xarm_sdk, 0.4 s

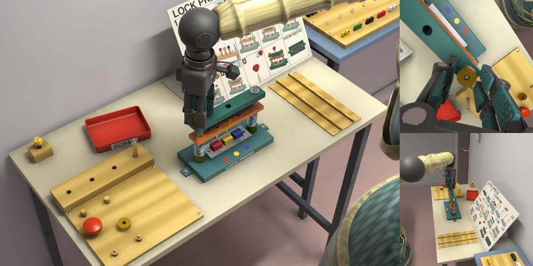R 694 -94 178, 0 0 -100, -54 84 0, 37. Base. Camera -97 509 1117, 56 -43 -71, -61 -79 0
arm.set_servo_cartesian([694.0, -94.4, 178.1, 179.8, 0.2, -147.4])
arm.set_gripper_position(279)
base.move(0.0, 0.0, 0.0)

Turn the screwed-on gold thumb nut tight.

arm.set_servo_cartesian([693.6, -94.8, 178.4, 180.0, -0.3, -147.4])
arm.set_gripper_position(150)
